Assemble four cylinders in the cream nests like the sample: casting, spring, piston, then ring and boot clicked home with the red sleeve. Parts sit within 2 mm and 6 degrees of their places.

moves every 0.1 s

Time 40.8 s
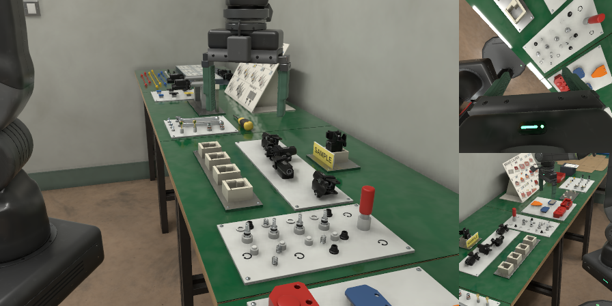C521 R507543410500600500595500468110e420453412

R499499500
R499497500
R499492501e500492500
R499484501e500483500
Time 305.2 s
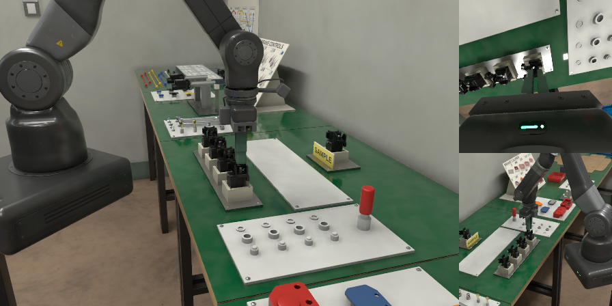C521 R507581449500600500511500401007e462441457

hold
hold
R499501500
R499502500
R499502500
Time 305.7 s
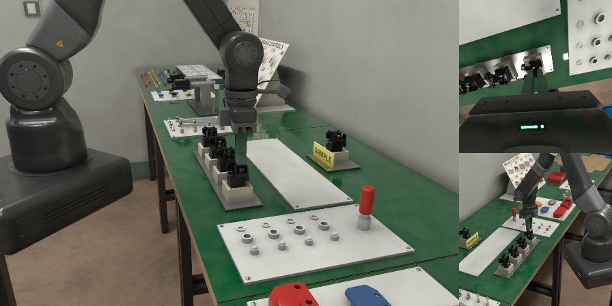C521 R507582449500600500511500401007e463442457

R499502500500500500509
hold
hold
hold
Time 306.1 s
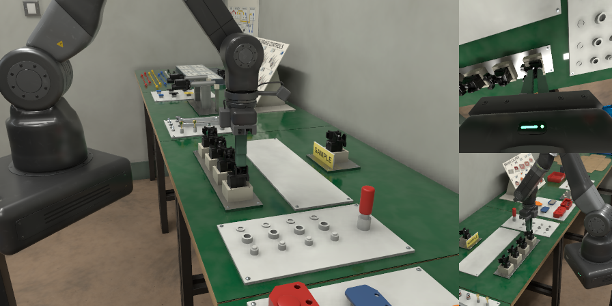C521 R507582449500600500511500401007e463442457

hold
hold
R499498500500500499519
R499490500
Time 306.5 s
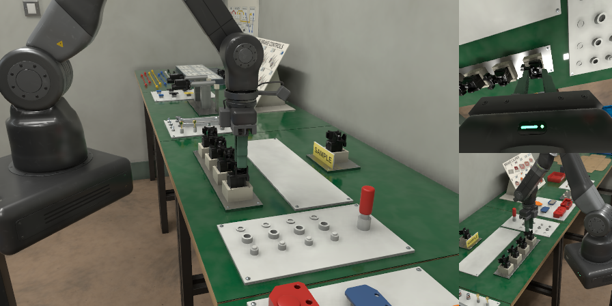C521 R507582449500600500511500401035e463442457

R501483499
R515485491
R531490483
R540496478
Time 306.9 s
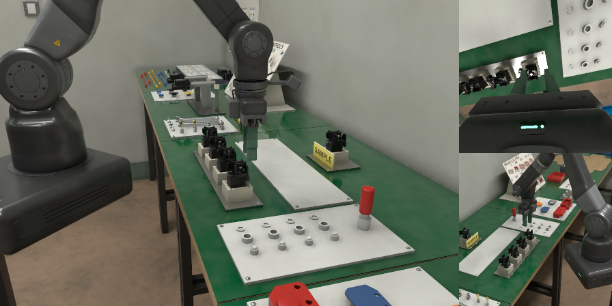C521 R514576445500600500511500401035e462441454

R542498476
R542499476
R542499476499500500500
R543500476
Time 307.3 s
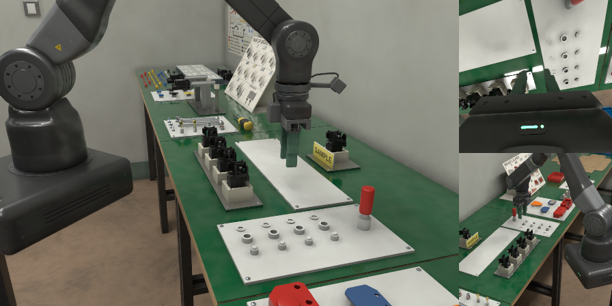C521 R533576434500600500511500401035e473448448

R543500476
R542500476
R542499476
R540499477
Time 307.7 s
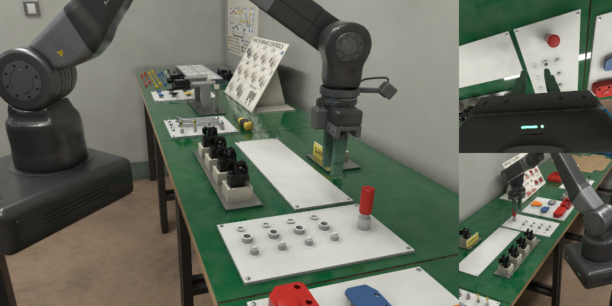C521 R552576423500600500511500401035e484458443

R536500479
R527501485
R516502491
R506501496
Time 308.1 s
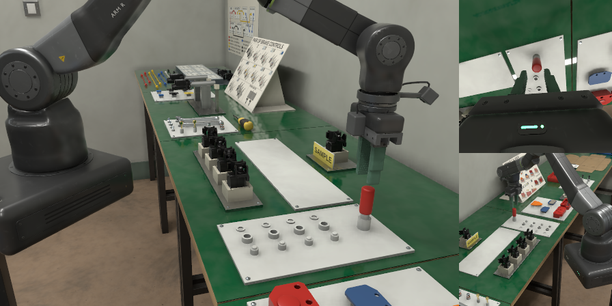C521 R565577416500600500511500401035e491466439

R501500499
hold
R499499500
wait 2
R499508500
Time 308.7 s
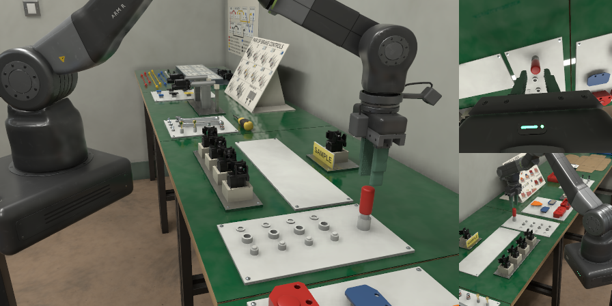C521 R565577415500600500511500401035e491467439

R499518500
R499524500
R499524500
R498520500
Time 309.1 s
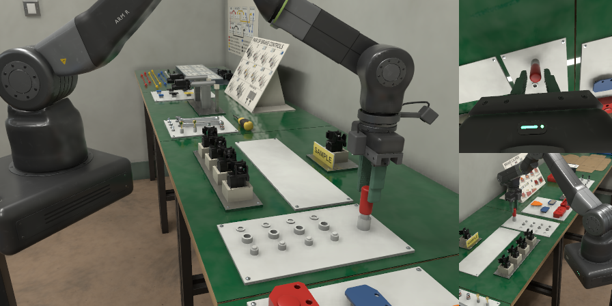C521 R565586415500600500511500401035e495472438

R499513500
R499506500
hold
hold
R499499500500500500477
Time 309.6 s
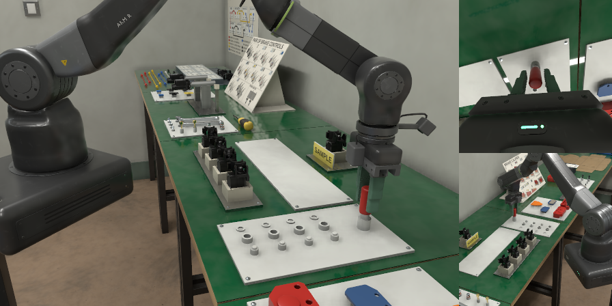C521 R565590415500600500511500401035e496474438

hold
hold
hold
hold
hold
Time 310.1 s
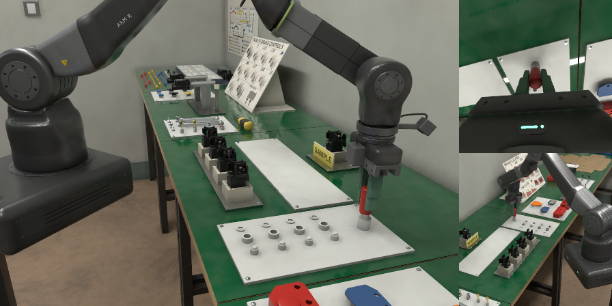C521 R565590415500600500511500401023e496474438

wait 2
R499495501
R499491500
R499485500
R498479500
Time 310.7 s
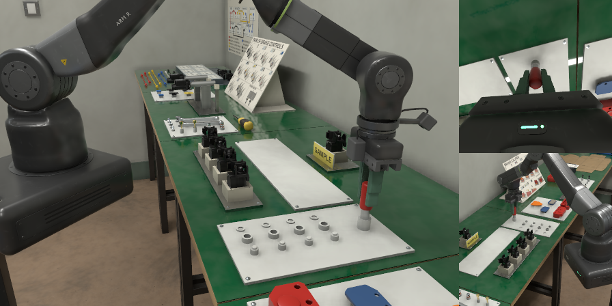C521 R565587415500600500511500401023e495472438

R498465500
R497454501
R487456507
R474466514
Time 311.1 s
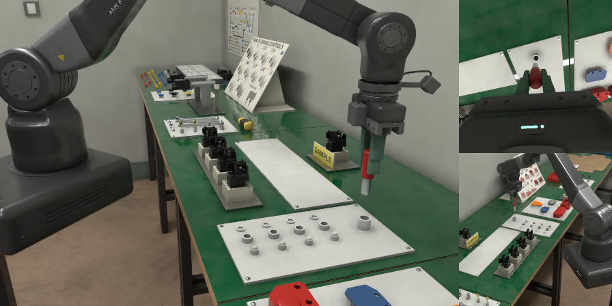C521 R563570417500600500511500401023e487462440

R462481521
R455493525
R452499526
R452499527
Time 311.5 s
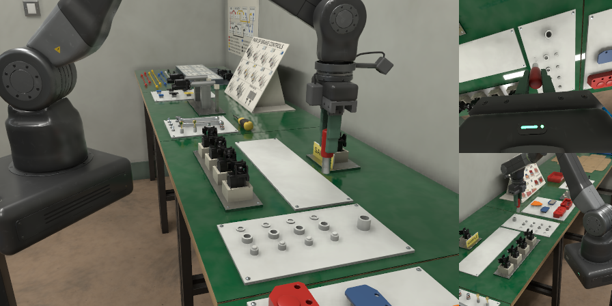C521 R545565427500600499511499401023e474449445

R452499527
R452499526
R452500526
R452500526
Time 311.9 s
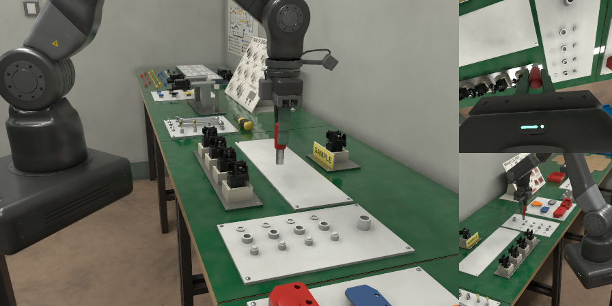C521 R524566439500600499511499401023e461440451

R453500526
R458502523
R474508514
R490513505
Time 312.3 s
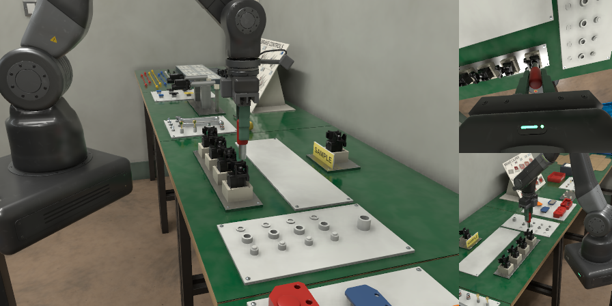C521 R507567448500600499511499401023e451435455

R498510501
hold
hold
hold
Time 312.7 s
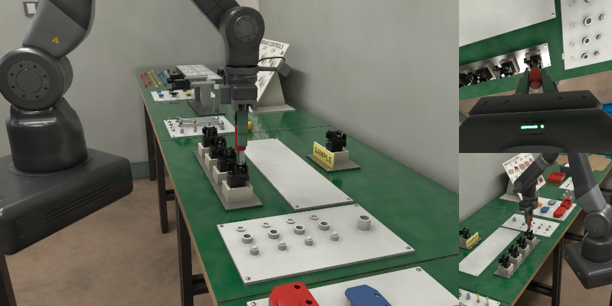C521 R507570449500600500511500401023e453436455

R499502500
R499506500
R499506500
R499505500
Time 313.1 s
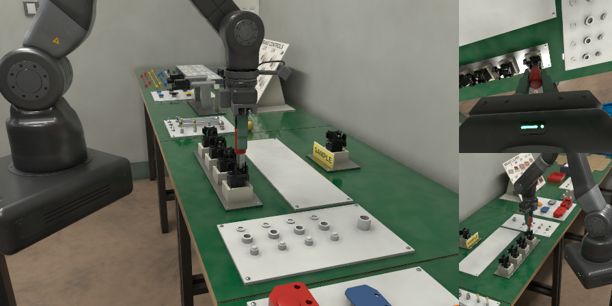C521 R507572449500600500511500401023e455437455

R499504501
R499504501
hold
R499505500
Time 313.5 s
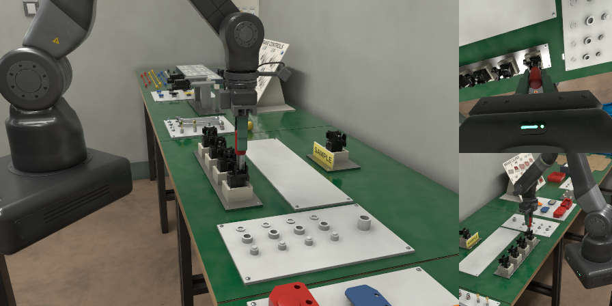C521 R507573449500600500511500401023e456437456

hold
hold
R499498501
R498491502
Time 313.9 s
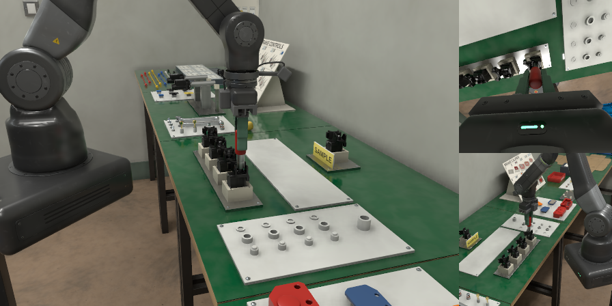C521 R507572449500600500511500401023e455437456

R495486512
R492487523
R489493531
R488498532
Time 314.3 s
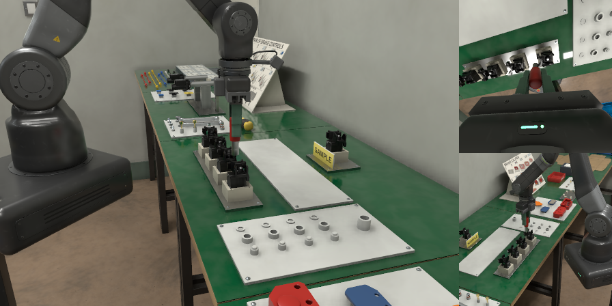C521 R504568459500600499511499401023e449435459

R491503526
R494507517
R496509508
R498508502
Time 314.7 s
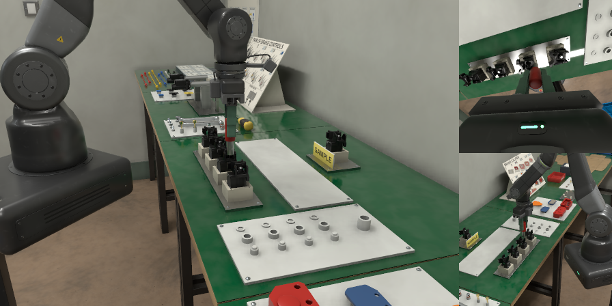C521 R502571466500600500511500401023e449436463

R499507500
R500505500
R499503500
hold
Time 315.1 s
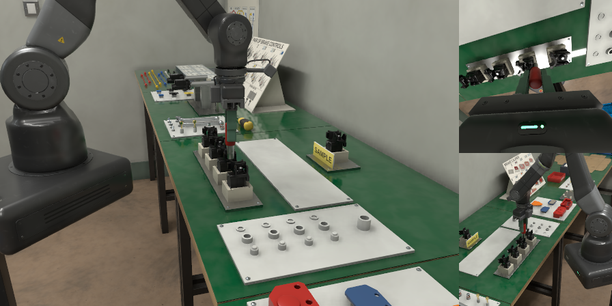C521 R502573466500600500511500401023e452437464

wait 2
R499499501
R499499502
R499499502
hold
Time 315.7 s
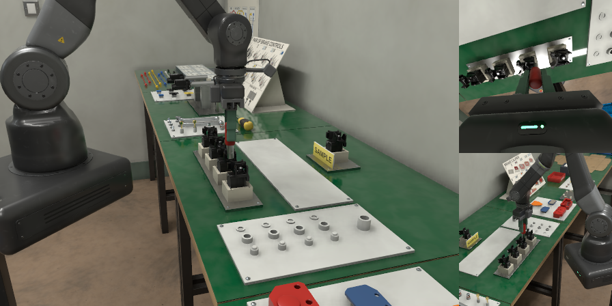C521 R502573466500600500511500401023e452437464

R499499501
hold
hold
hold
hold
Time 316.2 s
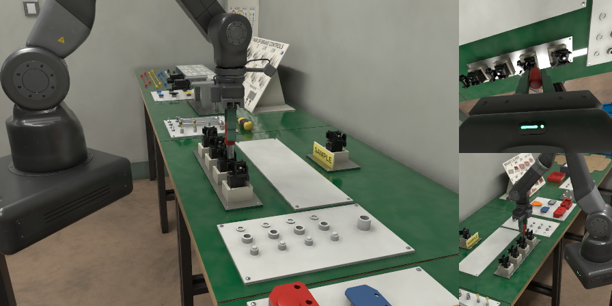C521 R502573466500600500511500401023e452437464

R499499499
R499499498
R499498497
R499493498
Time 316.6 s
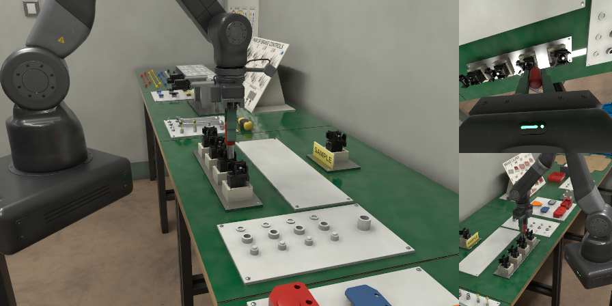C521 R502573466500600500511500401023e451437464

R499489499
R499491500
hold
hold
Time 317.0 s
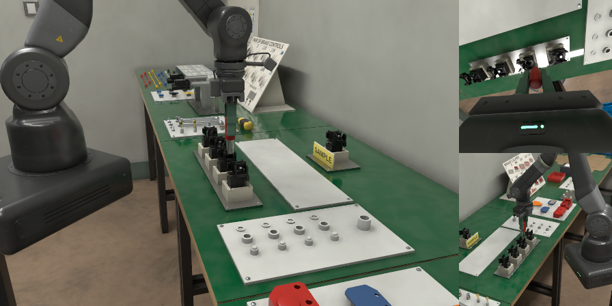C521 R502570466500600500511500401023e449435463

hold
hold
R499500502
R498501504
R498502503
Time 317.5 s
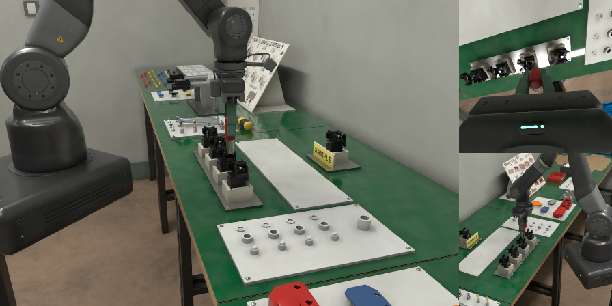C521 R502570466500600500511500401023e449435463

R499503501
hold
hold
hold
R499500501
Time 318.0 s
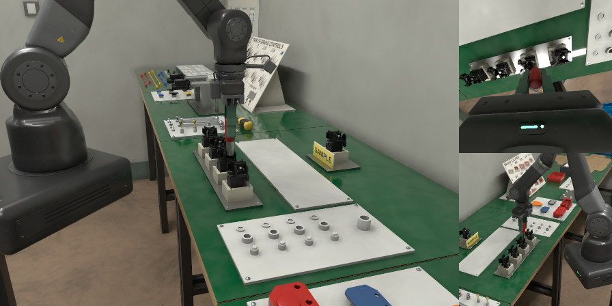C521 R502571467500600500511500401023e450436464

R499501501
R499502500
R499502500
hold
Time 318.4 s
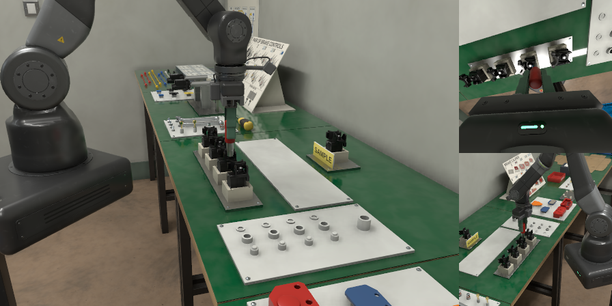C521 R502572467500600500511500401023e451436464

R499501500
hold
hold
R499499499
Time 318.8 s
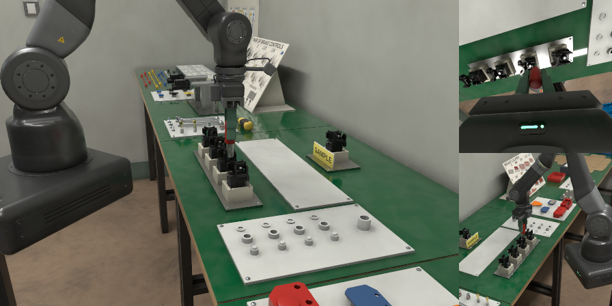C521 R502573467500600500511500401023e451436464

R499499498
R499498498
R499496498
R499493499
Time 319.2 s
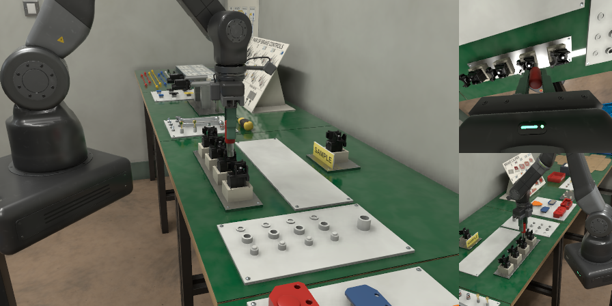C521 R502572466500600500511500401023e451436464

R499492500
R499494500
hold
hold
hold
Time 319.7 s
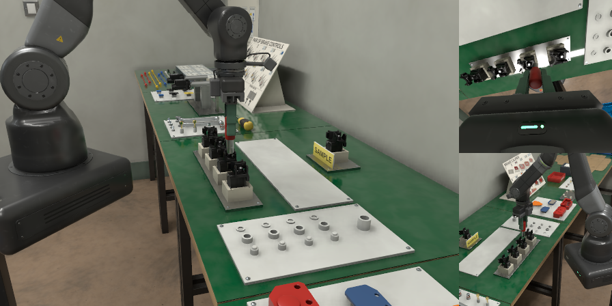C521 R502570466500600500511500401023e449435463

hold
R498500505
R498500510
R498500511
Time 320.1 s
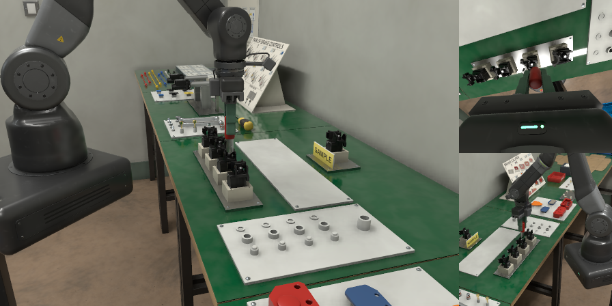C521 R501570469500600500511500401023e449435464

R498501508501500500500
R498502504
R499504501
R499505500
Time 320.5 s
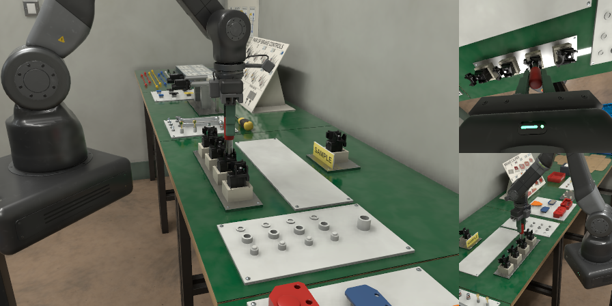C521 R501572470500600500511500401023e450436465

R499505500
R499504500
R499504500
R499505500
hold
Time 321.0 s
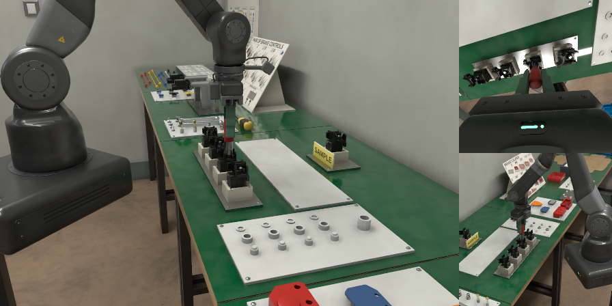C521 R501573470500600500511500401023e451437466

hold
R499498500
R498491503
R494487517
R490487532
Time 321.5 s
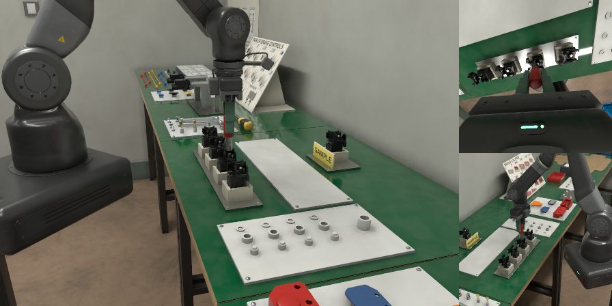C521 R500570473500600501511501401023e447435466

R487492542
R487498543
R491503532
R495507518
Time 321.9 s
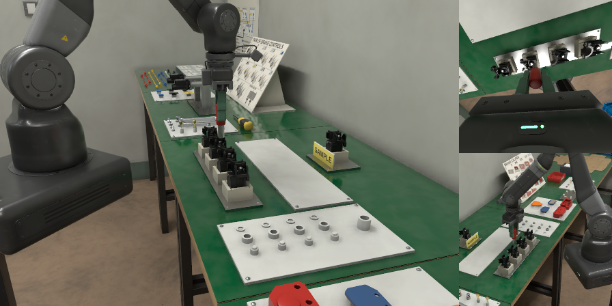C521 R496569490500600500511500401023e444435473

R497505507
hold
R499499499
hold
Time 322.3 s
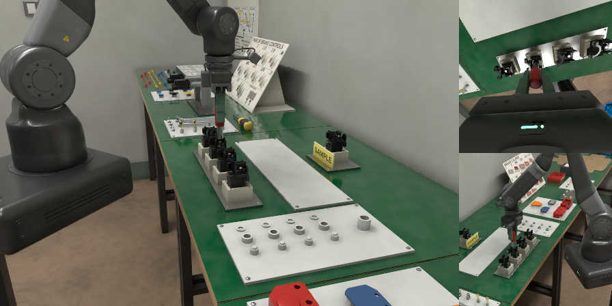C521 R495570492500600500511501401023e444436474

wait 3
R499500499
hold
R500499499
hold
hold
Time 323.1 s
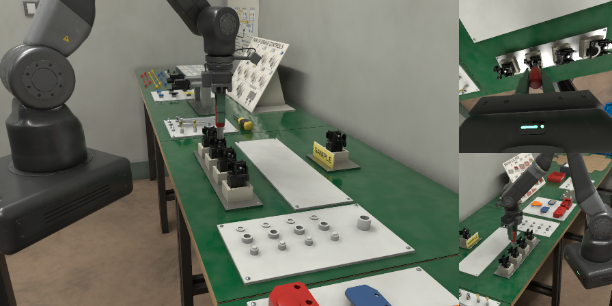C521 R495570492500600500511500401023e444436474

R499503500
R499506500
R499506499
R499505499
